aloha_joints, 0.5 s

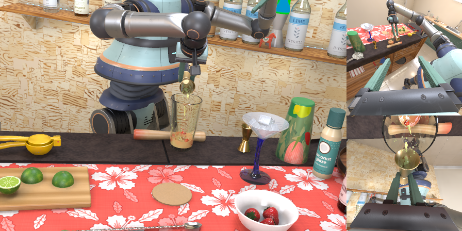R joints 104 56 -95 65 -50 115 73, 421 -332 181, -37 49 -79, -80 -61 0, 21. L joints 71 39 -21 110 -60 88 5, 352 83 353, -5 -89 -45, -94 -11 32, 80. Torso joints 395. Camera 1097 -1381 576, -52 77 -38, 80 59 10
[1.236, 0.676, -0.363, 1.913, -1.050, 1.542, 0.095, 1.00, 1.814, 0.985, -1.653, 1.139, -0.866, 2.003, 1.269, 0.27, 0.395]

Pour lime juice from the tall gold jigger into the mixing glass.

[1.237, 0.676, -0.363, 1.913, -1.050, 1.542, 0.096, 1.00, 1.861, 1.040, -1.656, 1.323, -0.997, 1.906, 1.329, 0.00, 0.395]
